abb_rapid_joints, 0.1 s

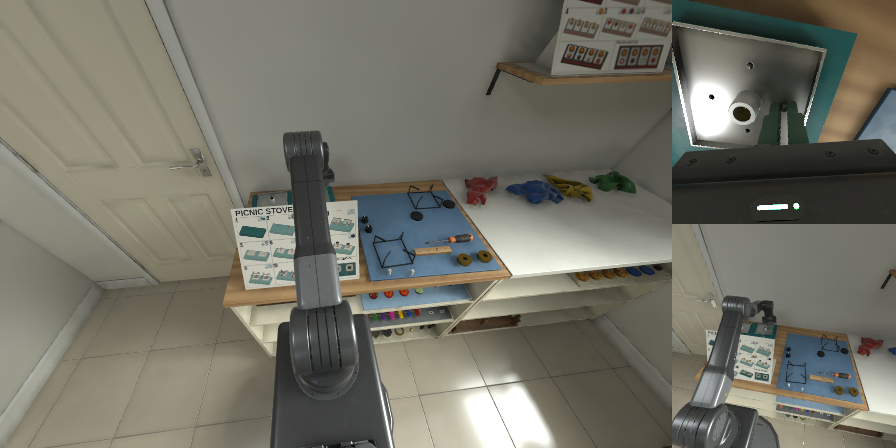R joints -2 73 38 0 69 163, 780 -37 71, 0 0 -100, 33 -94 0, 7. Torso joints 536. Base. Head -6 46. Camera -86 -9 759, 69 -7 -72, -11 -99 0
MoveAbsJ [-2.3,73.0,37.7,-0.2,69.3,163.0], vmax, fine, tool0;
g_MoveTo 7.4;
Set_torso [535.8];
Set_base [0.0,0.0,0.0];
Set_head [-6.2,45.9];

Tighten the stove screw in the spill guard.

MoveAbsJ [-2.3,73.0,37.7,0.0,69.3,165.6], vmax, fine, tool0;
g_MoveTo 0.4;
Set_base [0.1,0.0,0.0];
